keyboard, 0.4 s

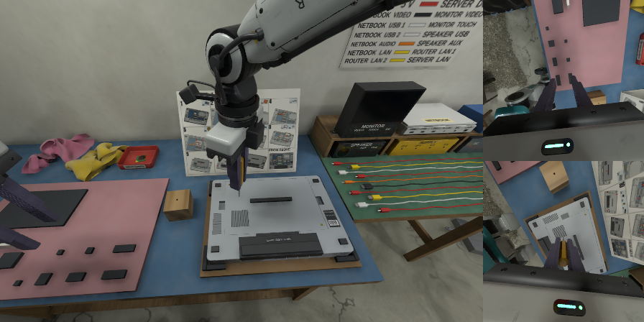R -8 323 259, 0 100 0, 45 0 89, 17. L -372 316 139, 0 100 0, -5 0 100, 40. Base. Head 0 45. Camera 1336, 0 71 71, 100 0 0

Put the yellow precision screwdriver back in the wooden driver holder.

R> x17 L> w1 B 0 0 1.7
